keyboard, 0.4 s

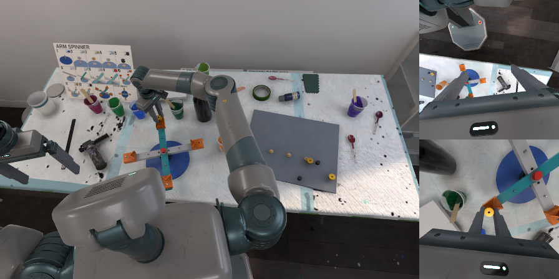R -308 969 709, 0 100 0, -55 0 -83, 26. L -473 614 277, 0 100 0, -98 0 -18, 128. Base. Camera 1098, -6 86 51, 100 7 0

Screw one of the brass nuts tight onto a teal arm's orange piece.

R> e47 x26
